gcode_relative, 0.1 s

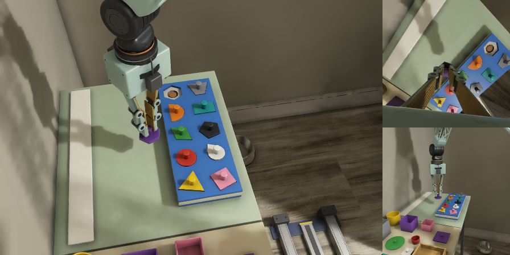R 639 -486 885, 0 1 -100, -85 -53 -1, 16. Camera 639 133 1644, -11 -61 -79, -98 19 0

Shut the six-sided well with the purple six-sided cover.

G91 G1 X-10.4 Y-20.1 Z1.3 A-0.1 B0.0 C1.1 S11.5
